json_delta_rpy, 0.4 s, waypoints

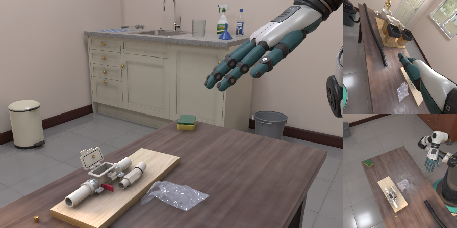R 257 -360 331, 0 0 -100, 100 0 0, 29, tips 60 102 75, 26 139 103, 5 152 103, -17 143 100, -38 118 91. Camera 517 124 473, -18 -93 -32, -98 19 1

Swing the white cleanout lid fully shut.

{"arm": {"position": {"x": -0.4, "y": 0.3, "z": 0.5}, "grip": 0.00, "thumb": {"thumb_x": -32.8, "thumb_y": -51.8, "thumb_z": 8.9}, "index": {"index_x": -9.7, "index_y": -87.5, "index_z": 23.7}, "middle": {"middle_x": 1.9, "middle_y": -109.1, "middle_z": -26.3}, "ring": {"ring_x": 7.6, "ring_y": -103.3, "ring_z": -27.6}, "little": {"little_x": 15.1, "little_y": -80.4, "little_z": -19.3}}}
